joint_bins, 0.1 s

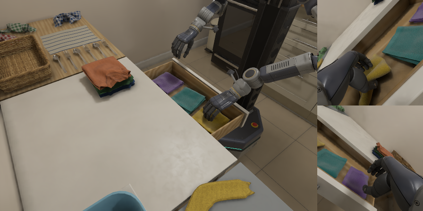R joints -47 -31 23 125 -13 -43 30, 392 -146 828, 34 5 -94, 93 13 34, 38, tips 15 20 124, 21 73 125, 4 74 125, -12 74 121, -28 76 109. L joints 57 65 -136 94 163 35 -80, 468 177 708, 19 -5 -98, -95 26 -20, 41, tips 15 -19 124, 21 -74 125, 4 -74 125, -12 -74 122, -28 -76 110. Torso joints 560. Base. Camera 1031 567 1415, -40 -58 -71, -82 57 0

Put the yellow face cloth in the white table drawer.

128 128 128 128 128 128 128 101 128 128 128 128 128 128 128 128 128 128 128 128 128 128 128 123 132 127 128 132 130 131 102 128 127 128 128 128 128 128 128 128 128 128 128 128 128 128 128 128 128 128
